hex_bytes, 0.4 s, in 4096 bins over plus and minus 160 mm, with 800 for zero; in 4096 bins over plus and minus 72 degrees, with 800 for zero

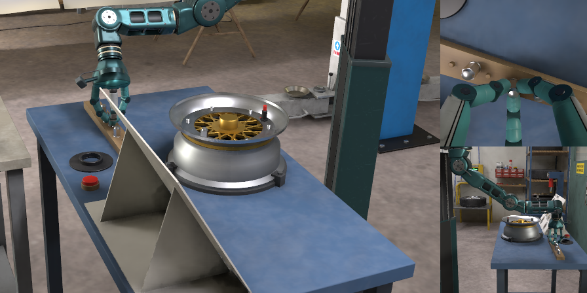R -243 769 1722, 0 100 0, -26 0 97, 9, tips 0 -13 151, 11 7 151, -10 6 152. Base. Camera 813, 2 44 90, 100 -4 0

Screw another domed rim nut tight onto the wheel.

7FF7F9618800800800E8E800800800800800800800800800800800800
